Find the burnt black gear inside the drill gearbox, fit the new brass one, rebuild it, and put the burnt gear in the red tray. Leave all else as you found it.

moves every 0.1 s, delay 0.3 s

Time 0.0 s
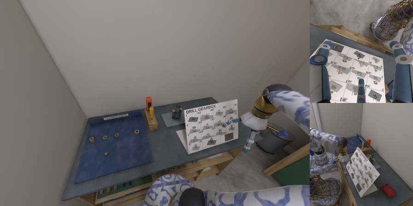C536 R608609333500600501401500487142t500418647i571541647m429541647e575544259

hold
R500497500
R500490500e500491500
R500482500e500482500
R500476500e500477500
R500474500e499478500
R500476500e499479500
R500479500e500479500
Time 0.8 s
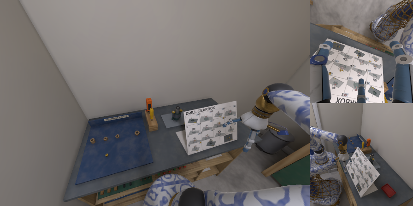C536 R608608333500600501401500487142t500418647i571541647m429541647e575545259

R500484500e501479500
R500491500e501485500
hold
hold
hold
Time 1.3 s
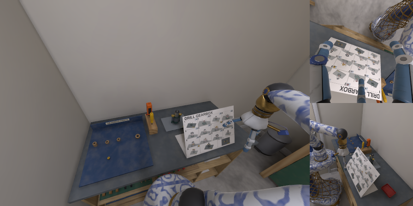C536 R608609333500600501401500487142t500418647i571541647m429541647e575545259

hold
hold
B501494500
B502482500
B502470500
B503464500
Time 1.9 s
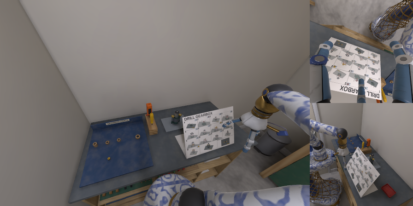C536 R608609333500600501401500487142t500418647i571541647m429541647e575544259

B503464500
B503470500
B501481500
hold
hold
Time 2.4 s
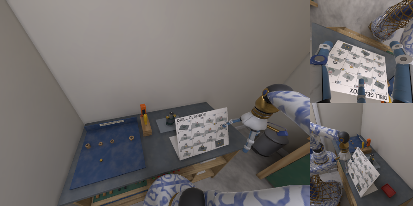C536 R608609333500600501401500487142t500418647i571541647m429541647e575544259

hold
hold
hold
hold
hold
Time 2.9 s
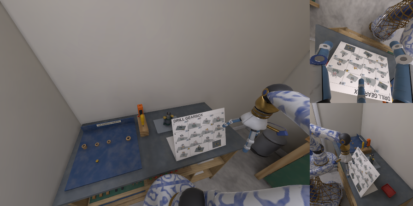C536 R608609333500600501401500487142t500418647i571541647m429541647e575544259

hold
hold
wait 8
R494499509500502500500t500505500i495497500m505497500
R487497519500505500500t500511500i491495500m509495500
R479495531500508500500t500511500i490494500m510494500
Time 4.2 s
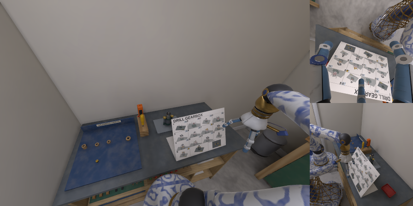C536 R608609333500600501401500487142t500418647i571541647m429541647e575544259

R474494539500510500500t500510499i491495499m509495499
R470493544500511500500t500507500i491495500m509495500
R469493547500512500500t500505500i496498500m503498500
R468493547501512500500t500505500i496498500m504498500
R468493547501512500500t500500501i493496501m507496501
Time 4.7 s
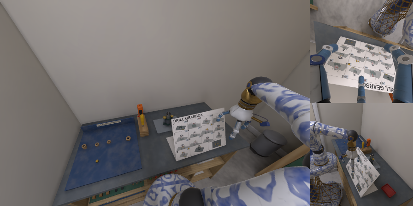C536 R599607347500600500400500500119t500432647i558534647m442534647e575543268

R469493546501511500500t500517501i470483497m530483497
R469493547501511500500t500501500i500500499m501500500
R469493546501512500500t500511499i492495499m508495499
R468494546501512500500t500494499i515508500m485508500
R466497545501512499500
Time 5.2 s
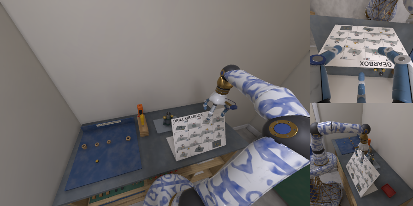C536 R583603371500600500402500521082t500444648i539523647m461523647e575546289

R463501543501512499500e478516544
R461506539501513500500e476515540
R458511536501513500500
R457518531501513500500
R456523526501512500500
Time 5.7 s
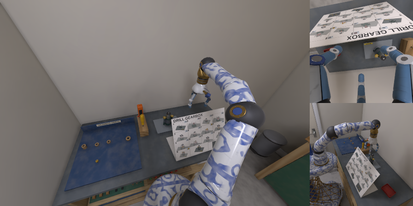C536 R565602395500600500409500542104t500440647i552530647m448530647e568554313

R456526521501512500500
R456528519501512500500e484517521
R459533517501511500500e486517519
R464538515500509500500e490520517
R475543510501506500500e500518513
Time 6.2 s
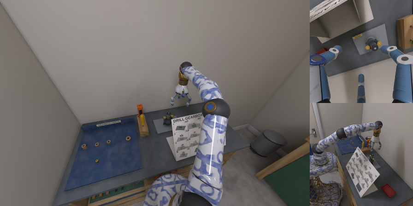C536 R542613409500600500421501562105t500439647i553530647m447530647e556563329

R486545505501503501500
R495538501
R499527500
R500513500
R501504500
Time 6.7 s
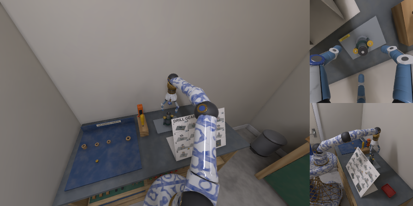C536 R528634415500600500429501571105t500439647i553530647m447530647e553573337

hold
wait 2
R500500500500501500500
Re496496499
Re490491498
Re486488497
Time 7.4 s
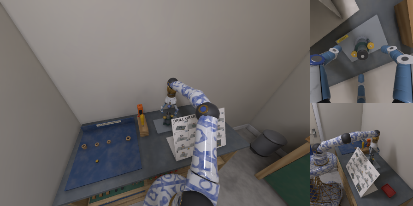C536 R529639415500600500429500571105t500439647i553530647m447530647e555574338

Re485487497
R500500500e484488497
Re486490498
hold
hold
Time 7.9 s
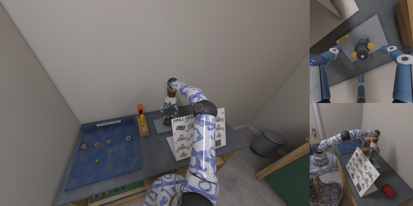C536 R529639415500600500430500571105t500439647i553530647m447530647e550570336

hold
R499503500500503500500
R498508500500507500500
R497515501500513500500e503507504
R497519501500517500500e506510505
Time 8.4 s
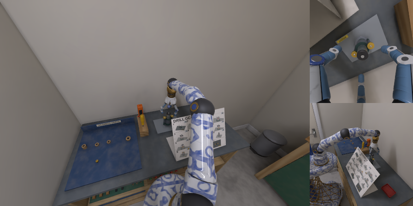C536 R529640415500600500430500571105t500439647i553530647m447530647e546568336

R497521501500519500500e508513506
R496521501500519500500e508513506
R496521501500518500500e507513506
R496519501500517500500e506512506
R497516501500514500500e505510504
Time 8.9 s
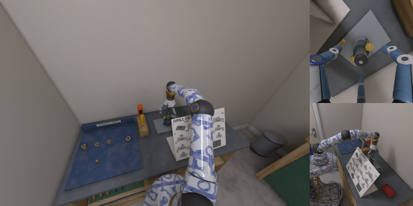C536 R527647415500600500449500586105t500439647i553530647m447530647e548571338

R501511500500510500500e506507502
R515505495e518503496
R528501490e530501490
R517499486e527499489
R498499483e517497491
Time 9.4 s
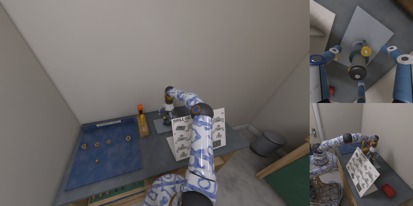C536 R526657416500600500474501597105t500439647i553530647m447530647e551577340

R497500481e514493489
R509499481i497494501
R521499492i495492501
R524500503i490491502
R514500496i486494502
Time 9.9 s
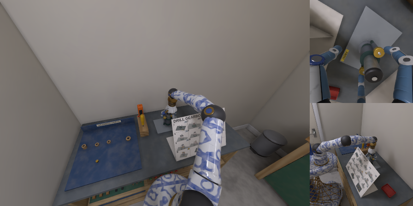C536 R531657409500600500475500597109t500439647i556536646m447530647e563576335

R497500483i485500502
R473499486i494503500
R460499499i501504500
R475500512i504504500
R499500516i504502500
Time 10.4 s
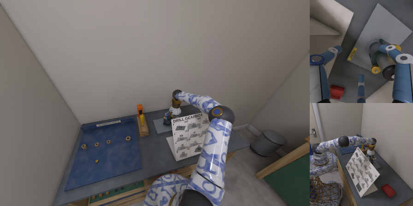C536 R537657403500600500474500597103t500439647i551526647m447530647e567573331

R503500519m500505500
R491501519m498506500
R479501508m501510500
R476500497501499500500m507509500
R487499504m512502501
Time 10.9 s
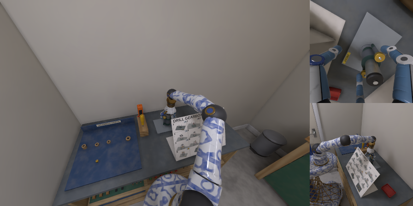C536 R528657408500600499476501597104t500439647i552530647m446523647e561576337

R503499518m513496502
R527500515m505497501
R540501500m500497501
R526499487
R501499484m498498500
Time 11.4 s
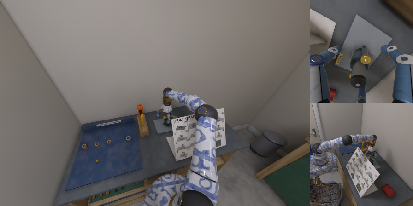C536 R523657413500600500475500597106t500439647i553530647m447534646e556580341

R497499481i496495500
R509499482i496493500
R521499493i494493501
R524500503i490493501e507501497
R514500495i487495502e506495493
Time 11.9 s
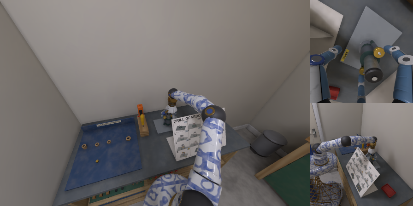C536 R531657408500600500475500597109t500439647i557535646m447530647e563577335

R497500483i487499501e504487489
R473499486i496503501
R460499499i501504500
R475500512i503505500
R499500516
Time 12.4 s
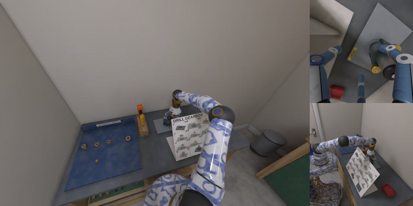C536 R537657404500600500475500597103t500439647i551526647m447530647e567573331

R502500519m500504500
R491501518m499506500
R479500507m501509500
R476500497m508508500
R487499505m512501501
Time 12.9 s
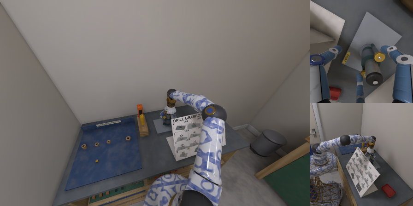C536 R528657408500600500476500597104t500439647i552530647m445524647e561576336

R504500518m513496501
R527501515m504497501
R540500500m500497501
R525498487
R502499483
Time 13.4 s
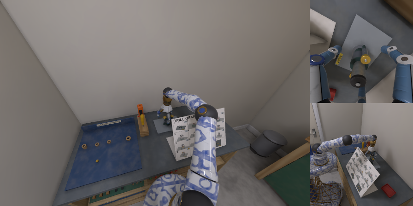C536 R523656413500600500475500597106t500439647i552530647m448533646e556580340

R497500481m499500500
R509499481i497494501
R521499492i495492501
R524500503i490489502
R514500496i485493502
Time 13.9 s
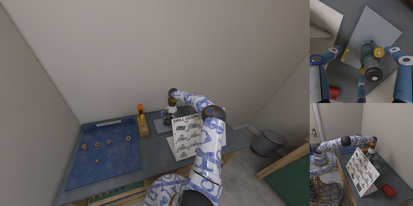C536 R531657409500600500475500597110t500439647i556538646m448531647e563576335

R501500483i486499501e506486488
R495500482i494502500e502486490
Ri501504500
Ri504504500
hold
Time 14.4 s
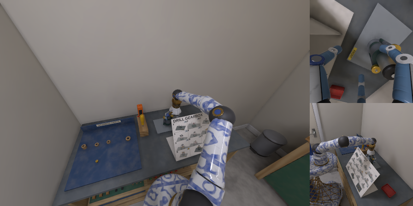C536 R537657404500600500474500597103t500439647i551526647m447531647e568573331

R496499500
R478499503
R463499508
R475500513
R499500516
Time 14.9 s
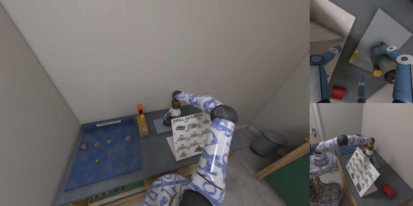C536 R536657402500600500475500597105t500439647i552530647m447531647e568572330

R503500519500500501500m501504500
R491500518m500505500
R479500507m501505500
R476500497m506504500
R487500504m512501501
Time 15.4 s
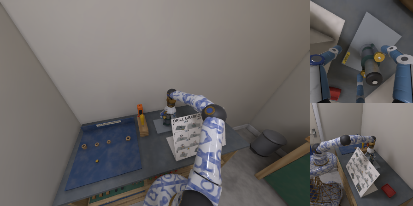C536 R528657408500600499476501597105t500439647i553530647m445525647e561576336

R503499517m514497501
R527500514m506498501
R540500501m500498501
R526499488m497498500
R501499483
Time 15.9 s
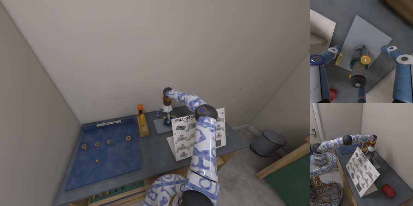C536 R522656413500600499475501597106t500439647i553530647m448533646e555580341

R497500481
R509499481i498494501
R521499493i496493501
R524500503i490491501
R514500495i486494501
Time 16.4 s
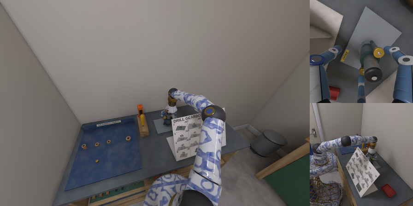C536 R531657409500600500476500597109t500439647i556536646m447531647e563576335

R497500482i485501501
R474499486i494503500e491488497
R460499500i501504500
R475500512i503503500
R499500516i503502500
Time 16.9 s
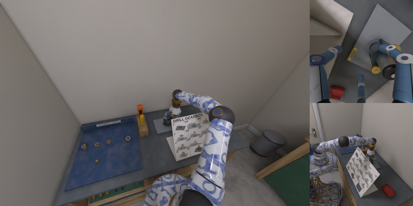C536 R537657403500600500475500597103t500439647i551526646m447531646e568574331

R502500519i502501500m501504500
R491501519
R479501508m502509500
R476500497m508508501
R486499504m513503502
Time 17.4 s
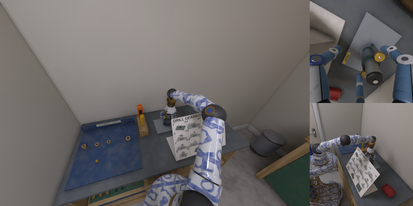C536 R528656408500600499476501597104t500439647i552530646m445523646e560576337

R503499517m513496502
R527500515m504497501
R540501500m500497500
R525499487m498498500
R502499483
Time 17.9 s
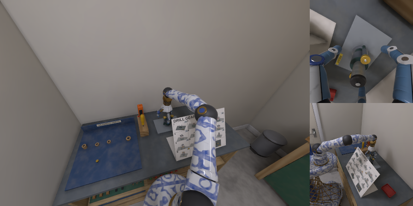C536 R522656413500600499475501597106t500439647i553530646m448534647e555580340

R498500482
R509499481i497493501
R520499492i495492501
R523499503i490491502
R514500496i486494502
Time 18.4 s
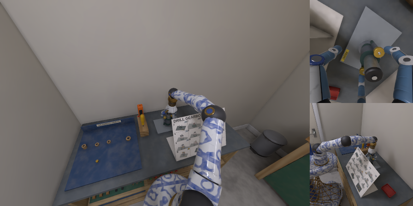C536 R531657409500600500476500597109t500439647i557536646m448531647e563576335

R497500483i486501502
R474499486i493503501
R460499499i501504500e478497509
R475501512i504504499
R499500516
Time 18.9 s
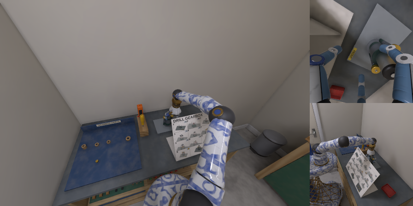C536 R537657404500600500475500597103t500439647i551526647m448531647e568574331

R502500519m500504500
R491501519m498506500
R479500508
R476500497m506506500
R486499504m512502501
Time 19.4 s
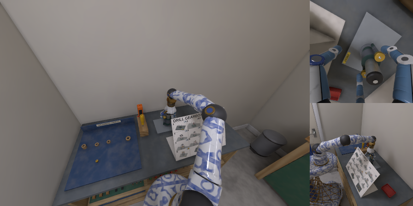C536 R528656408500600499476501597105t500439647i552530647m445523647e560576336

R503500517m516498502
R527500515m508498501
R540500501m501498500
R525499488m498497500
R501499483
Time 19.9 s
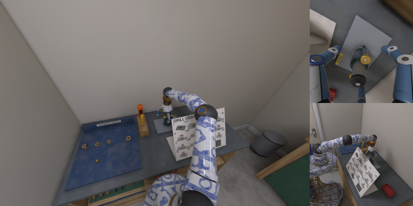C536 R523656413500600499475501597107t500439647i553531646m447533646e555579340

R497500481i498495501
R509499481i498494501
R521500492i496492501
R524500503i490491501
R514500496i486494502
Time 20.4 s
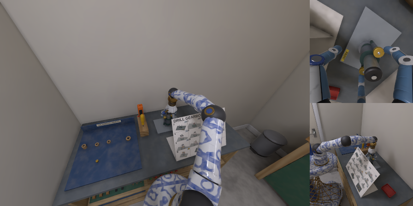C536 R531656409500600500475500597109t500439647i556536646m448530646e563576335

R501500482i485501502
R495500482i495503501
R497499492i501504500
Ri504503499
R500500500
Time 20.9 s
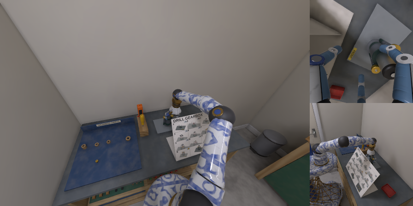C536 R537656403500600500475500597103t500439647i551526647m448530646e568573331

R496500500i502501500
R478500504
R463500508
R476500512
R499500515
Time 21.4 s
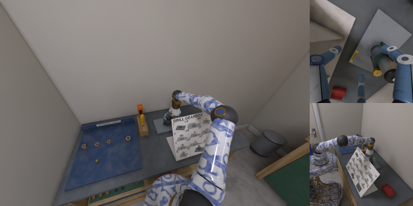C536 R536656402500600500475500597105t500439647i553530646m448530646e568572330

R502500519m500504500
R491501519
R479500508501499500500m499509500e485501507
R475500497m506508501
R486499505m513503502
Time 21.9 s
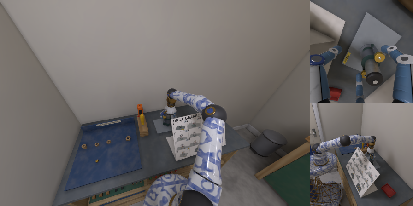C536 R528656408500600499476501597104t500439647i553530647m446522646e561576337

R503500517m516498503
R527500514m508498501
R540500500m502498500
R525498488m498497500
R502499484
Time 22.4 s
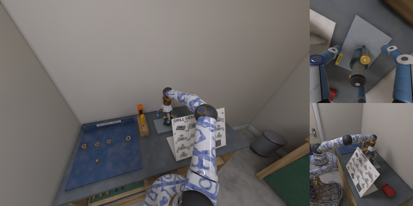C536 R522656413500600500475501597107t500439647i553530647m446533647e555579340

R497500481
R509499481i497494500
R521500492i495492501
R524500503i491492501
R514500496i486494502
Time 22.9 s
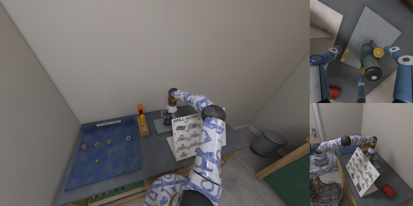C536 R531656409500600500476500597109t500439647i556536646m447531647e563576335

R497500483i485501501
R473499486i493503501
R460499499i501504500
R475500512
R499501516i503502500
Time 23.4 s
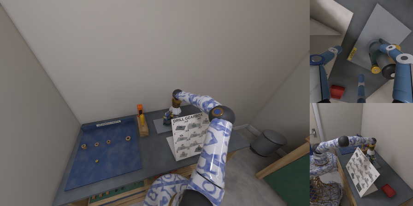C536 R537656404500600500475500597103t500439647i551526647m447531647e567573331

R502500519m500504500
R491501519
R479500508m500508500
R476500497m507508500
R486499505m513503501
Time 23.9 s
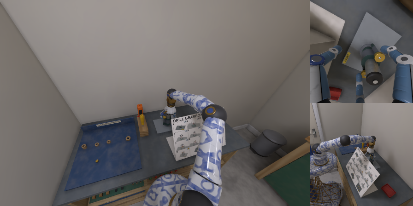C536 R528656408500600499476501597104t500439647i552530647m446522647e561576336

R502499517m516498502
R527500514m507498501e504506502
R541501500m501497501
R525499488m498497500
R501499484
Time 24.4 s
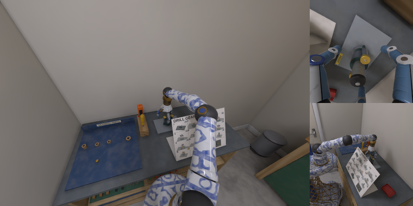C536 R522656413500600500475500597106t500439647i552530647m447534646e556580340

R497500481
R509499481i498494500
R521499492i496492500
R524499502i491490501
R514500495i485493502
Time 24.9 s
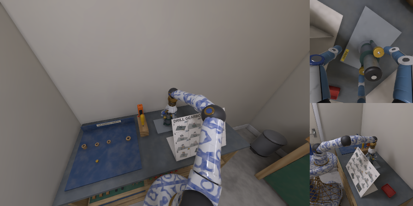C536 R531656409500600500476500597109t500439647i555537646m448531647e563576335

R497500483i487497502
R473499487i494503501
R460499500i501504500
R475501512i503505500
R499501515
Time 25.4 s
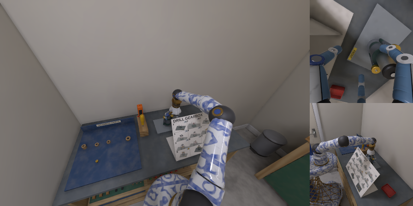C536 R537656404500600500475500597103t500439647i551526647m448531647e567573331

R502500518m500504500
R491500519m497507500
R479500508m499509500
R476500498m506508501
R486499505m513503502
